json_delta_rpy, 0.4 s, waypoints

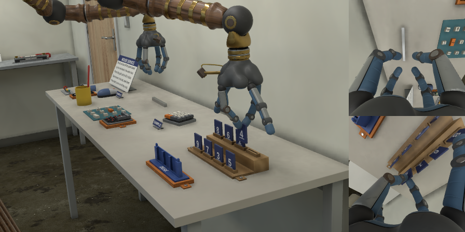R 797 -365 137, 1 0 -100, 97 24 0, 0, tips 0 -9 178, 137 0 165, 0 10 178, -137 0 165. L 677 532 163, 0 0 -100, -56 -83 0, 48, tips 0 34 179, 33 0 179, 0 -34 179, -33 0 179. Camera 398 -1579 514, 16 95 -26, 98 -19 -7

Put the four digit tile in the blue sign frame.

{"right": {"position": {"x": -88.6, "y": 32.1, "z": 9.8}, "rotation": {"roll": 0.1, "pitch": 0.6, "yaw": -0.5}, "thumb": {"thumb_x": 0.0, "thumb_y": 14.0, "thumb_z": -9.1}, "index": {"index_x": -12.9, "index_y": 0.0, "index_z": 8.6}, "middle": {"middle_x": 0.0, "middle_y": -22.7, "middle_z": -14.8}, "ring": {"ring_x": 12.9, "ring_y": 0.0, "ring_z": 8.6}}, "left": {"position": {"x": -0.2, "y": 0.3, "z": 0.2}, "thumb": {"thumb_x": 0.0, "thumb_y": -0.2, "thumb_z": 0.0}, "index": {"index_x": 0.4, "index_y": 0.0, "index_z": 0.2}, "middle": {"middle_x": 0.0, "middle_y": -0.4, "middle_z": 0.1}, "ring": {"ring_x": -0.4, "ring_y": 0.0, "ring_z": 0.2}}}
